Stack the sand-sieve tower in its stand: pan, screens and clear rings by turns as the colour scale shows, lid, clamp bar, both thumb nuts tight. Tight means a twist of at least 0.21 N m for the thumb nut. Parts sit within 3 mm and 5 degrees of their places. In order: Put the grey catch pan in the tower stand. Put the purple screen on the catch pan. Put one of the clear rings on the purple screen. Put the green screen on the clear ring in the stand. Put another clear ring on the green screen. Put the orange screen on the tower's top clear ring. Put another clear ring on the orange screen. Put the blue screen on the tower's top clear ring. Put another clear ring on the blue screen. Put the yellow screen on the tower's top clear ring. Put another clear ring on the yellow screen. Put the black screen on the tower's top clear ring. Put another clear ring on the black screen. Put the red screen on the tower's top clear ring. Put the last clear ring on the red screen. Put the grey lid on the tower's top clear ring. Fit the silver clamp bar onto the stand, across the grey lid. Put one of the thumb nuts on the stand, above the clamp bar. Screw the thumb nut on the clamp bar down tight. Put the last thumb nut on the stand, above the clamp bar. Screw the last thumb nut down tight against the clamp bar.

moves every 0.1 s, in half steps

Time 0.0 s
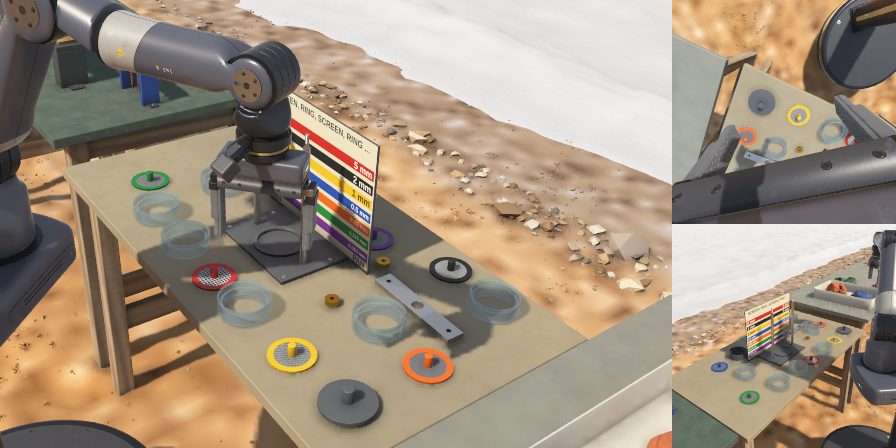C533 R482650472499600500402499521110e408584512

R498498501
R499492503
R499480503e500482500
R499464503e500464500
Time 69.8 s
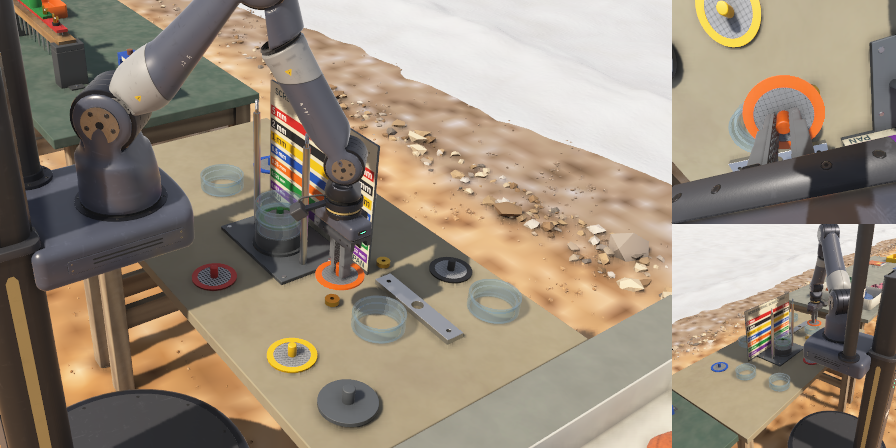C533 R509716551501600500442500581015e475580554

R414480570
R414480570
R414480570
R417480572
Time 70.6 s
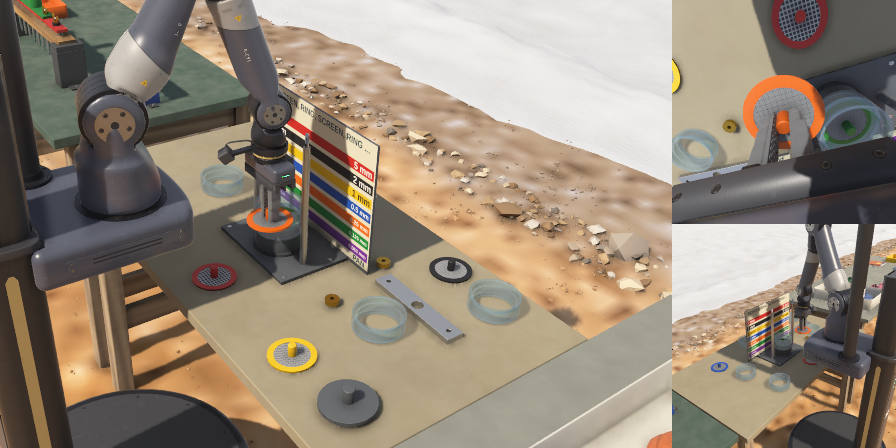C533 R475708584501600499442501581015e456567577

R489492607
R510504599
R524512583
R532518562
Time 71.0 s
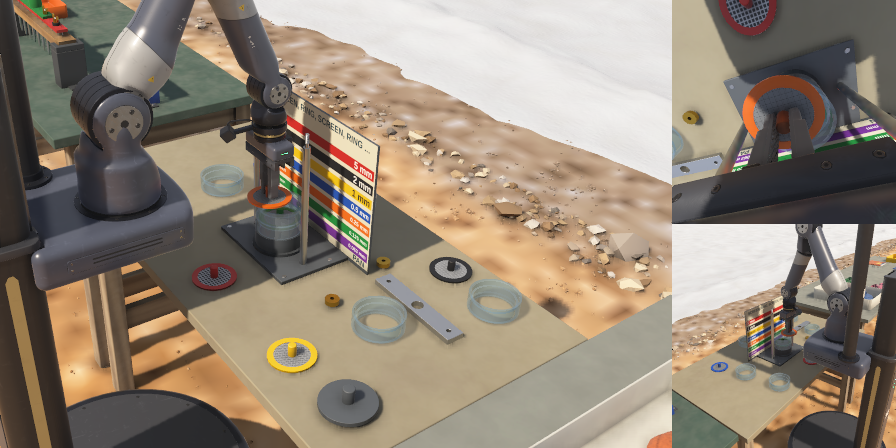C533 R476708604500600499442501581015e453569589

R530518543
R519510521
hold
hold
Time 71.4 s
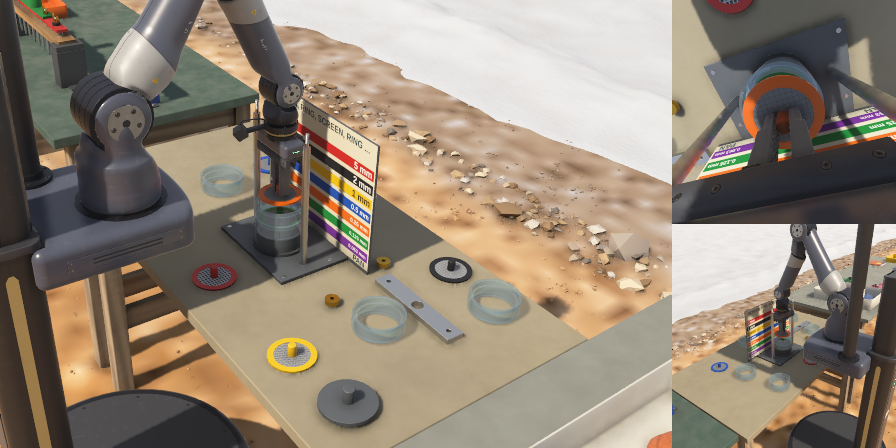C533 R480711610500600500442500581015e456573593

R499500498
hold
hold
R501500497
R500500496
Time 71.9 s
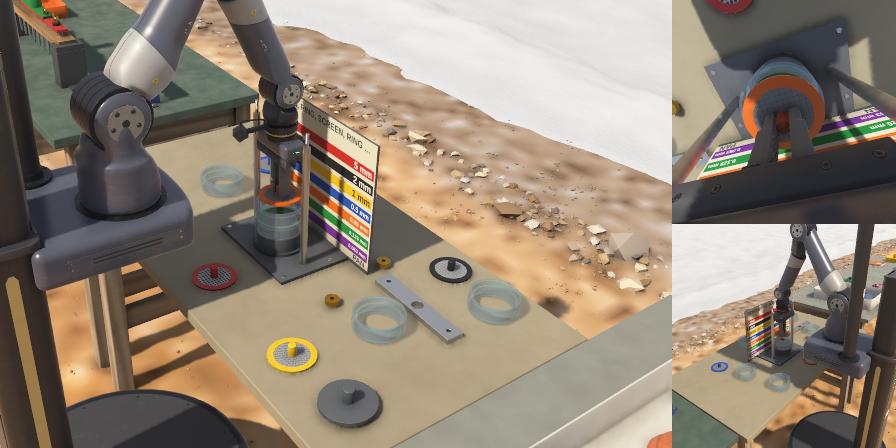C533 R480711610500600500442500581015e456573593

hold
hold
hold
R498502497
R500508496
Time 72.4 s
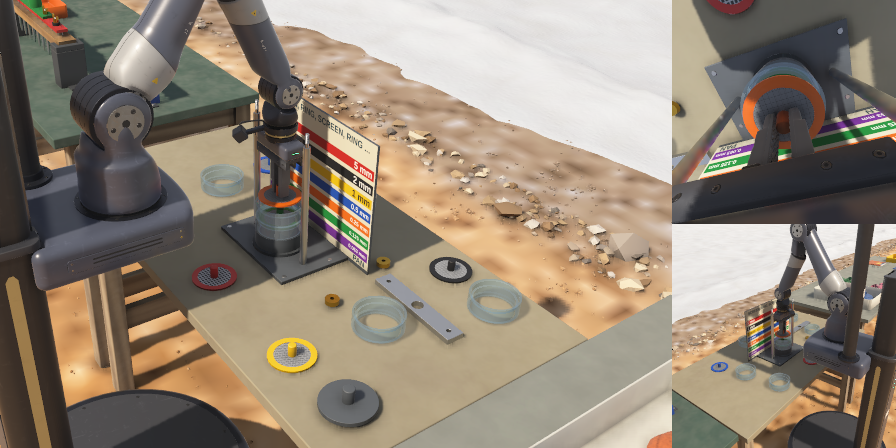C533 R480711610500600500442500581015e457573593

R500518496
R499524498
R499522498
R500516500
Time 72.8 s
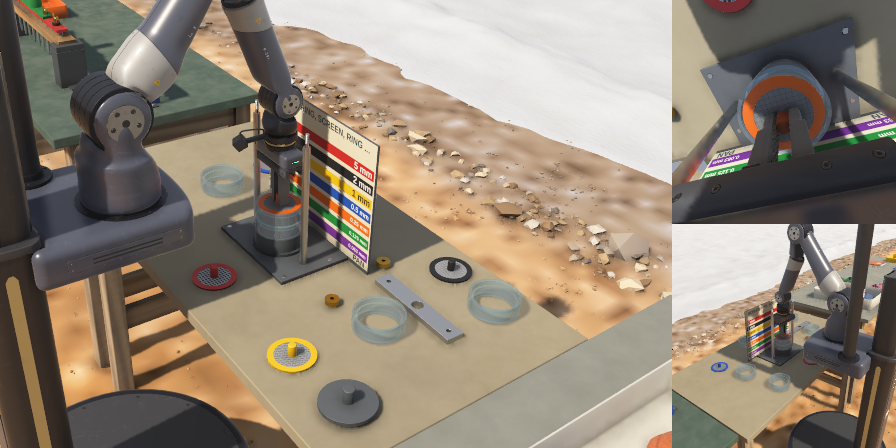C533 R480716609500600500442500581015e460576595

R500510500
hold
R499500498
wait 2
R499500498500500500512
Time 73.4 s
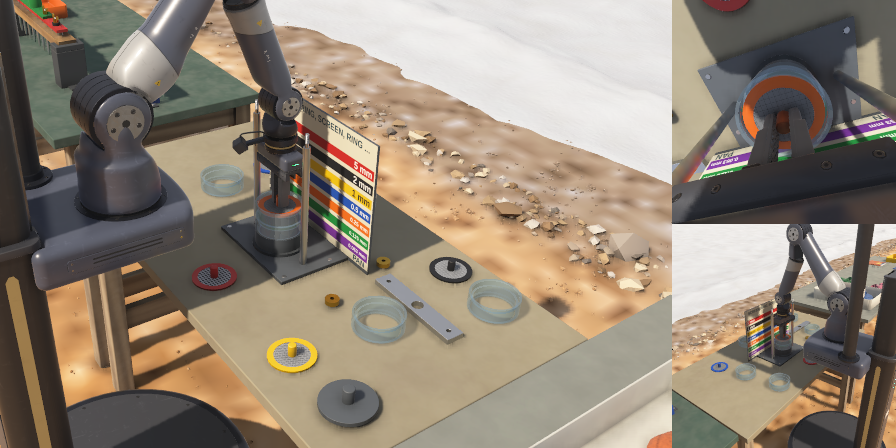C533 R480717610500600500442500581015e461577596

hold
hold
hold
R495486496
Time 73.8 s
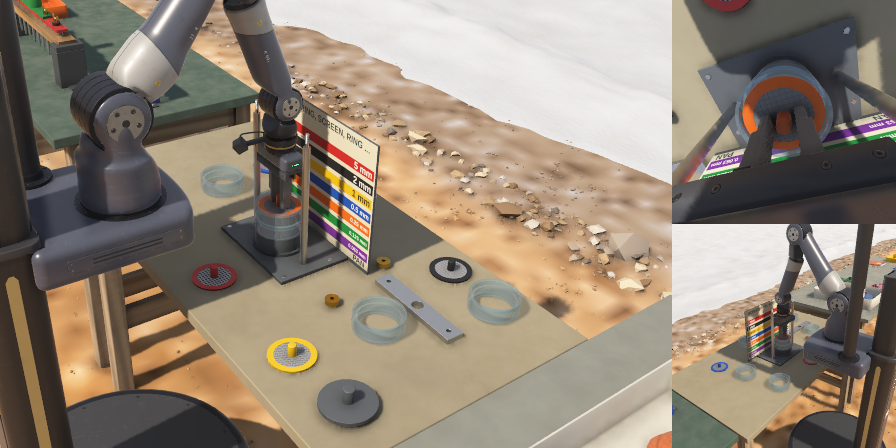C533 R480717609500600500442500581027e461577596

R487462489
R469452483502498499540
R449462481502498499540
R429482491501498502540
